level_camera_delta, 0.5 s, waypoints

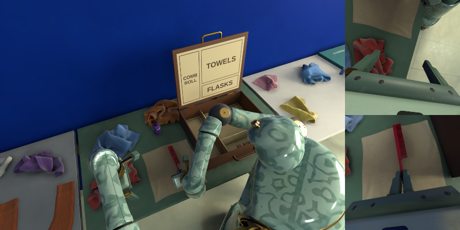R -4 874 404, -24 77 60, 93 0 37, 6. L -194 748 302, 22 97 5, 38 -4 -93, 110. Base. Camera 924, -3 75 66, 100 5 0

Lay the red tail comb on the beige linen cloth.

R501510501500500500494 L500500500 B500500501
